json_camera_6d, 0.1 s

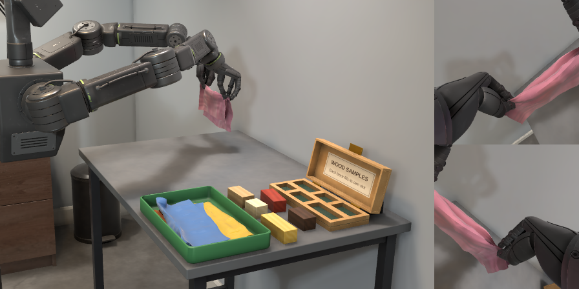R 38 -156 1993, 2 95 30, 90 -14 41, 0, tips 13 26 104, 19 38 104, 3 39 106, -11 38 102, -24 40 91. L -39 -204 2149, 1 95 31, -90 14 -40, 0, tips 15 -32 104, 18 -43 106, 4 -44 103, -11 -38 102, -23 -40 92. Base. Camera 1412, 2 -96 -29
{"right": {"position": [0.038, -0.156, 1.993], "rotation": [-0.430, -0.262, 0.864, 0.903, -0.143, 0.406], "gripper": 0.000, "thumb": [0.013, 0.026, 0.104], "index": [0.019, 0.038, 0.104], "middle": [0.003, 0.039, 0.106], "ring": [-0.011, 0.038, 0.102], "little": [-0.024, 0.040, 0.091]}, "left": {"position": [-0.039, -0.204, 2.149], "rotation": [0.427, 0.271, -0.863, -0.904, 0.144, -0.402], "gripper": 0.000, "thumb": [0.015, -0.032, 0.104], "index": [0.018, -0.043, 0.106], "middle": [0.004, -0.044, 0.103], "ring": [-0.011, -0.038, 0.102], "little": [-0.023, -0.040, 0.092]}, "base": [0.000, 0.000, 0.000]}

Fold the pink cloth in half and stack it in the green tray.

{"right": {"position": [0.038, -0.156, 1.994], "rotation": [-0.430, -0.262, 0.864, 0.902, -0.143, 0.406], "gripper": 0.000, "thumb": [0.015, 0.046, 0.097], "index": [0.016, 0.028, 0.099], "middle": [0.004, 0.032, 0.102], "ring": [-0.011, 0.038, 0.102], "little": [-0.024, 0.040, 0.091]}, "left": {"position": [-0.039, -0.203, 2.149], "rotation": [0.427, 0.271, -0.863, -0.904, 0.144, -0.402], "gripper": 0.000, "thumb": [0.018, -0.065, 0.085], "index": [0.015, -0.019, 0.093], "middle": [0.003, -0.041, 0.101], "ring": [-0.010, -0.038, 0.102], "little": [-0.024, -0.040, 0.092]}, "base": [-0.001, -0.002, 0.000]}
